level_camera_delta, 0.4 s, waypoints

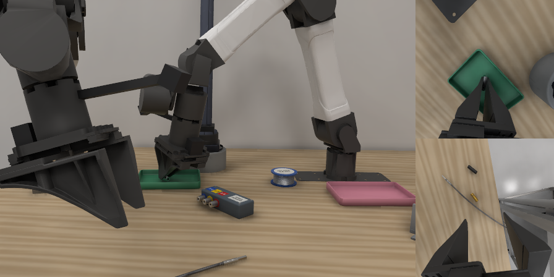R -83 161 402, 27 95 -15, -5 -14 -99, 75. L -92 252 811, -20 97 12, 79 9 61, 9. Camera 1119, 0 21 98, 100 0 0

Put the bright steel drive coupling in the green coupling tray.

R500500500500500500500 L497499500500499499511
